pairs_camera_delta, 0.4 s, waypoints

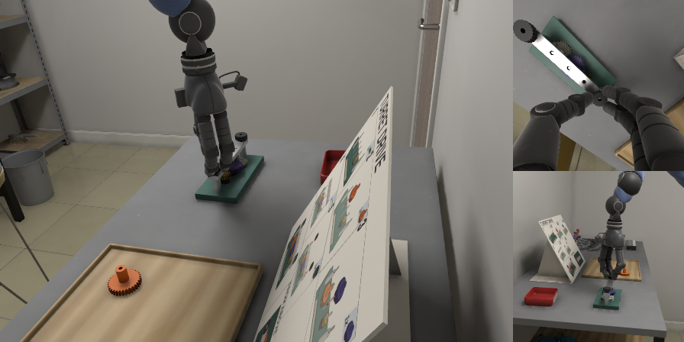R -83 -20 838, 9 88 47, 38 41 -83, 15, tips 0 -20 176, 15 16 178, -15 18 178. Base. Camera 1282, -8 -87 -48

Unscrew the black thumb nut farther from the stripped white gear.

position x=-1 y=+0 z=+0 rotation rx=+0.8 ry=+8.3 rz=+4.9 grip=+7 thumb thumb_x=+0 thumb_y=-4 thumb_z=+0 index index_x=+0 index_y=+4 index_z=+0 middle middle_x=+0 middle_y=+4 middle_z=+0
